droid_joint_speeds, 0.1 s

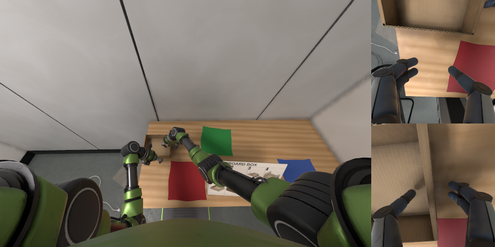R joints -32 26 46 41 -56 103, 516 116 31, 0 -1 -100, 0 -100 1, 65, tips 0 -44 146, 12 38 147, -12 38 147. L joints 14 -15 112 42 -105 85, 358 212 131, 0 -3 -100, 0 -100 3, 60, tips 0 39 145, 12 -38 146, -12 -38 146. Torso joints 757. Base. Camera 105 1 971, 56 0 -83, -1 -100 0

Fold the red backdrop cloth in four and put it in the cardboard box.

[0.02, -0.27, 0.85, -0.18, -0.47, 0.38, 0.52, 0.000, 0.000, 0.000, 0.000, 0.000, 0.000, 0.000, 0.000, 0.000, 0.00, 0.00, 0.00, 0.00, 0.00, 0.00, 0.52, 0.000, 0.000, 0.000, 0.000, 0.000, 0.000, 0.000, 0.000, 0.000, 0.000, 0.000, 0.000, 0.00]
